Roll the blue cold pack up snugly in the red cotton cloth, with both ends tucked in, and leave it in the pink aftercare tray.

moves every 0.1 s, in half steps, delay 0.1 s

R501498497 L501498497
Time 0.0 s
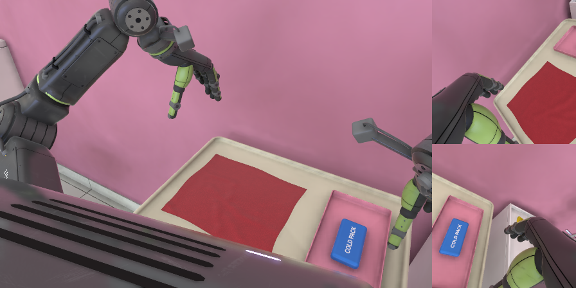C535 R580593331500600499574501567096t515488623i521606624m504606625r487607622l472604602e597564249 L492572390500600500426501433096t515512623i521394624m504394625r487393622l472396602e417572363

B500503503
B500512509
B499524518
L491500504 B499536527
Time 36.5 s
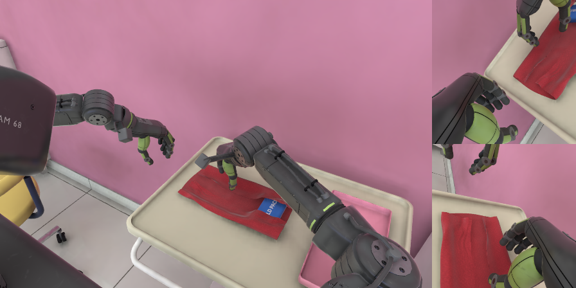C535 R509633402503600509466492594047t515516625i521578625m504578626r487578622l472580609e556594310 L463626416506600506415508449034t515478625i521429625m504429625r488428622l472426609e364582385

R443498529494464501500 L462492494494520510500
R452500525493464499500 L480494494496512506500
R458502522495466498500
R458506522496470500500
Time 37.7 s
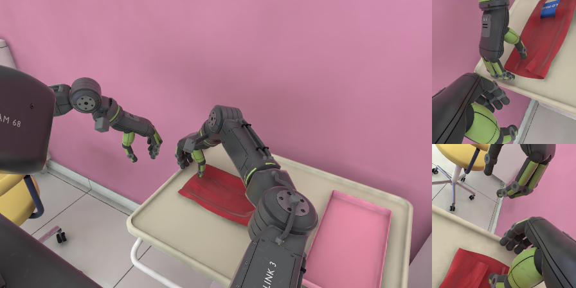C535 R486638415501600500424501565047t515516625i521578625m504578626r487578622l472580609e529593330 L454625415500600500407500462034t515478625i521429625m504429625r488428622l472426609e360581382

hold
R504506498t500506499i500495500m500494499r500495500l500496500
R511524499
R513532500t500505500i500495500m500495500r500495500l500496500
R506526499t500501500i500499500m499500500r500497500l500497500
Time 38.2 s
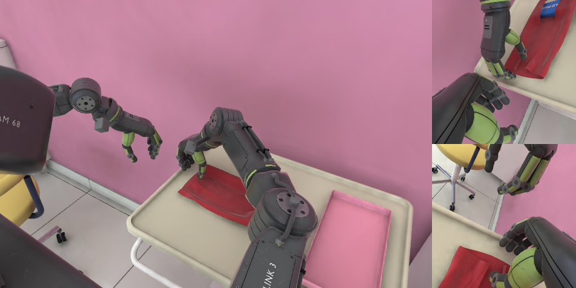C535 R487641416501600500424501565039t515520624i521574625m504573625r487575622l472577609e529594330 L454625415500600500407500462034t515478625i521429625m504429625r488428622l472426609e360581382

R502514499t500505499i500498500m500499500
R501506497t500501500i500499500
R501502497t500505500i500497500m500498500
R501502497t500501500i500499500m500499500
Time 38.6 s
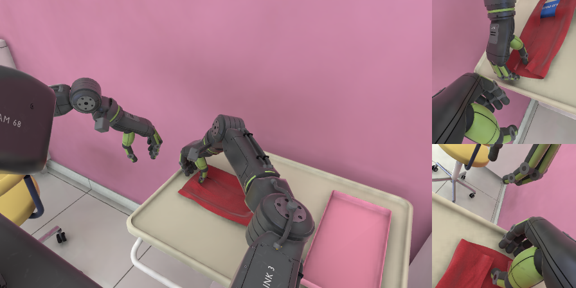C535 R488645416501600500424501565033t515524624i521572625m504572625r487572622l472574609e528596330 L454625415500600500407500462034t515478625i521429625m504429625r488428622l472426609e360581382

R501504497t500499500m500501500
R500504496m500501500
hold
R501500497
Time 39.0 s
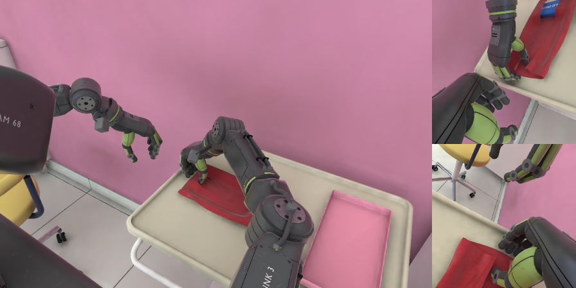C535 R488646416501600500424500565032t515524624i521571625m504571625r487572622l472574609e528597330 L454625415500600500407500462034t515478625i521429625m504429625r488428622l472426609e360581382

Rt500498500
hold
hold
R503500496t500503500i500496500m500495500r500495500l501495500
R506500493
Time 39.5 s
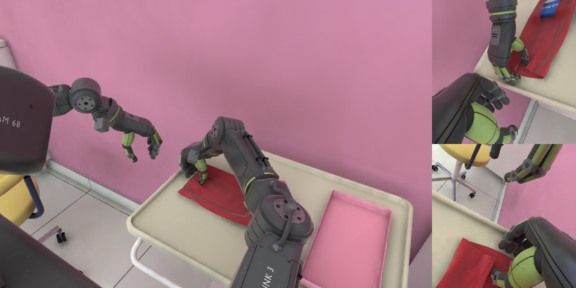C535 R488646416501600500424501565033t515523624i521571625m504571625r487572622l472574609e528597330 L454625415500600500407500462034t515478625i521429625m504429625r488428622l472426609e360581382

R507500492i500496500m500495500r500495500l500495500
R507502492t500503500i500496500m500495500r500495500l500495500
R506502493i500496500m500495500r500495500l500495500
R506502493t500502501i500495500m500495500r500495500l500495500
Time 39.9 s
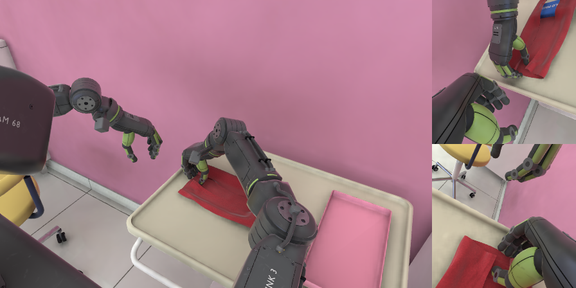C535 R489646415500600500424500565023t515527624i521566625m504565625r487565622l472567609e530597329 L454625415500600500407500462034t515478625i521429625m504429625r488428622l472426609e360581382

R507502492500498500500t500503501i500495500m500495500r500495500l500495500
R507504492t500503500i500495500m500495500r500495500l500494500
R506504493500500500500t500503500i500495500m500495500r500495500l500494500
R506504493t500503500i500495500m500495500r500494500l500494500
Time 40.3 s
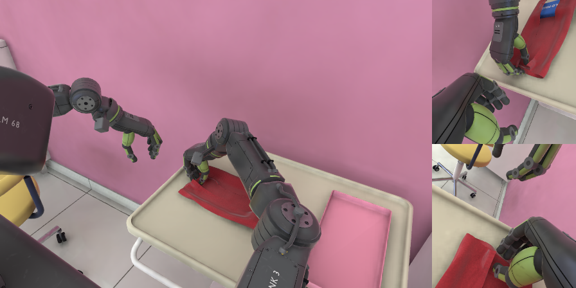C535 R490646414500600500424500565012t515532624i521561625m504558625r487558622l472560609e531598328 L454625415500600500407500462034t515478625i521429625m504429625r488428622l472426609e360581382

R507504492i500494500m500495500r500494500l500494500
R507504492t500503501i500494500m500495500r500494500l500494500
Rt500503501i500494500m500495500r500494500l500494500
Rt500504500i500493499m500495500r500495500
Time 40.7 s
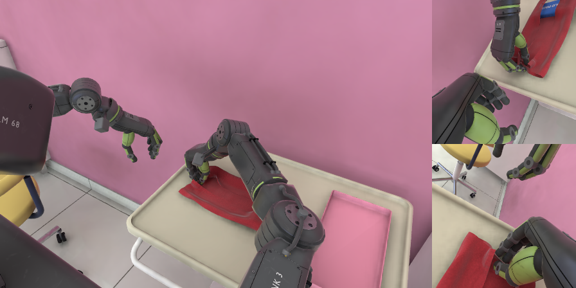C535 R491646413500600500424500565003t515536624i521555626m504552625r487551622l472553610e532598328 L454625415500600500407500462034t515478625i521429625m504429625r488428622l472426609e360581382

Rt500505500i500493499m500495500
R503504496t500506500i500493498
Rt500505499i500496499m500497499
Rt500511497i499493498m501495498
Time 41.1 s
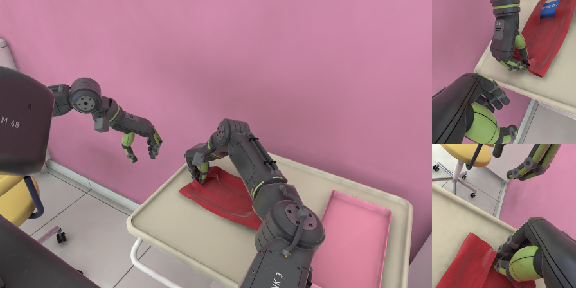C535 R491646413500600500424500565000t515537626i521551626m504550627r487547622l472549610e532598328 L454625415500600500407500462034t515478625i521429625m504429625r488428622l472426609e360581382

R506496495t501514495i499491497m501494497
R511480490
R511476490
R504484494
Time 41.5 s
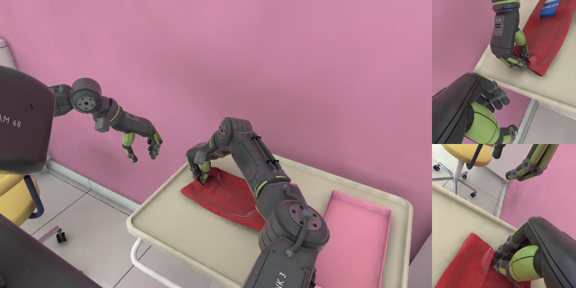C535 R493644413501600500424500565000t515537625i521551626m504549626r487547622l472549610e534597327 L454625416500600500407500462034t515478625i521429625m504429625r488428622l472426609e360581382

R500494496
hold
hold
hold
R517474485
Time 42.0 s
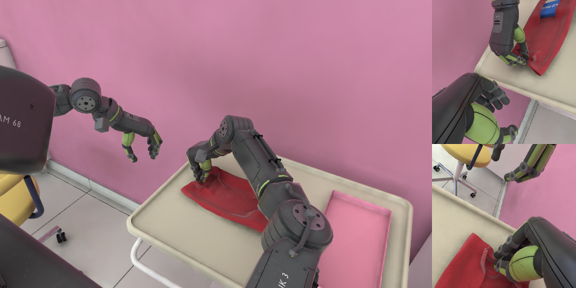C535 R493643412500600500424500565000t515537625i522551626m504549626r487547622l472549610e535596327 L454625415500600500407500462034t515478625i521429625m504429625r488428622l472426609e360581382

R536450474
R553436466
R557434462501500502500
R563436461504498509500
